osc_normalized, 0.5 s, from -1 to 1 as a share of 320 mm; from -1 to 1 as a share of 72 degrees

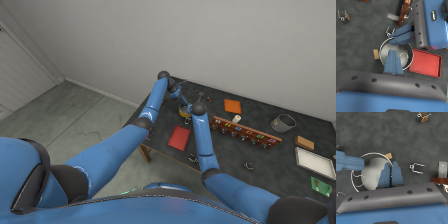R 622 -105 117, 63 -3 -77, -3 -100 1, 7. L 639 -44 156, -14 -65 -75, -98 20 1, 0. Base. Camera 105 8 745, 60 7 -80, 12 -99 0

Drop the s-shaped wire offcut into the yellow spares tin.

[0.000, 0.000, 0.000, 0.000, 0.000, 0.000, 1.00, -0.023, -0.025, -0.060, -0.003, -0.002, -0.007, 0.53, 0.000, 0.000, 0.000]
